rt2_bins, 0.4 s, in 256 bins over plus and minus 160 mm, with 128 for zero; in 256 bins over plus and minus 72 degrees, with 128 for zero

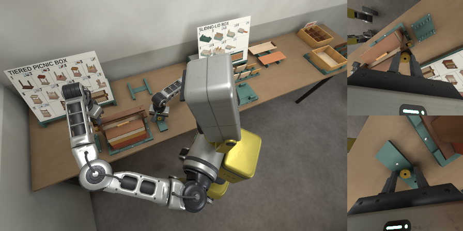R 358 -132 35, 0 0 -100, 94 34 0, 45. L 543 120 275, 0 0 -100, 100 9 0, 25. Base. Camera 115 294 958, 17 -46 -87, -90 -44 6

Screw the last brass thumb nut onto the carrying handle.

0 128 128 128 128 128 128 244 128 128 128 128 128 128 219 128 128 128
